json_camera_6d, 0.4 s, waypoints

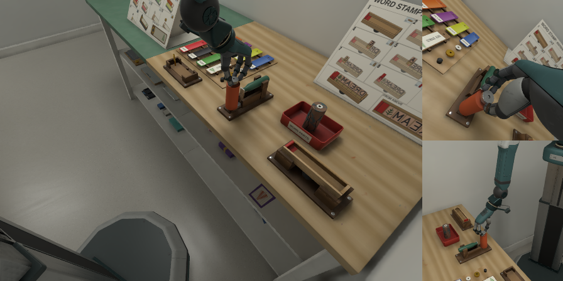R 66 -178 623, 0 63 78, 84 -43 34, 19, tips 8 30 123, 31 61 124, 12 67 124. Base. Camera 502, -1 -63 -78
{"arm": {"position": [0.066, -0.178, 0.623], "rotation": [-0.549, -0.650, 0.526, 0.836, -0.428, 0.343], "gripper": 0.019, "thumb": [0.008, 0.030, 0.123], "index": [0.031, 0.061, 0.124], "middle": [0.012, 0.067, 0.124]}, "base": [0.000, 0.000, 0.000]}

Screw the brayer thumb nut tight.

{"arm": {"position": [0.066, -0.178, 0.623], "rotation": [-0.549, -0.650, 0.525, 0.836, -0.429, 0.343], "gripper": 0.004, "thumb": [0.018, 0.046, 0.121], "index": [0.025, 0.054, 0.122], "middle": [0.009, 0.056, 0.122]}, "base": [0.000, 0.000, 0.000]}
